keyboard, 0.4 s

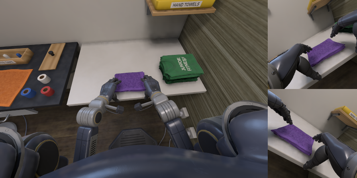R 61 494 287, -16 91 38, -14 -41 90, 96, tips 15 -12 123, 21 106 124, 4 106 125, -13 107 121, -28 104 103. L -90 492 269, 25 89 38, -4 41 -91, 96, tips 15 12 123, 21 -106 124, 4 -106 125, -13 -107 121, -28 -104 102. Base. Head -6 60. Camera 1355, 0 87 50, 100 0 0

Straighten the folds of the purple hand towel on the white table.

R> a1 f14 q1 L> d1 f14 s1
